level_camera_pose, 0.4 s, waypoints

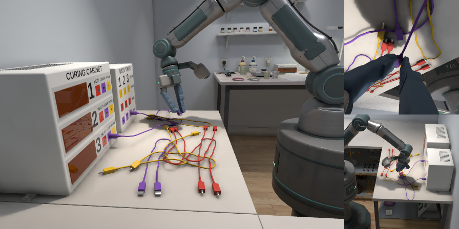R 29 238 817, 23 92 -31, 92 -11 37, 13. Base. Camera 314, -1 30 96, 100 3 0
R507559454523592469592489537013 B500500500

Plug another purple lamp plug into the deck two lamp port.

R496553443508592461599487492000
